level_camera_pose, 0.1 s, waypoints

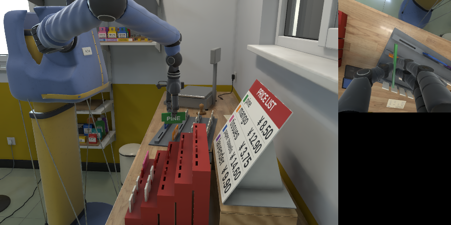R 18 418 1322, -1 100 8, -18 -8 98, 0, tips 0 -12 176, 15 10 177, -15 10 178. Base. Camera 586, 0 30 95, 100 1 0
R504604581499600508482492598000t500500500i500500500m500500500 B500500500

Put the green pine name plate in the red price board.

R502603570500600507511493599000t500524487i500481491m500481491 B500501500
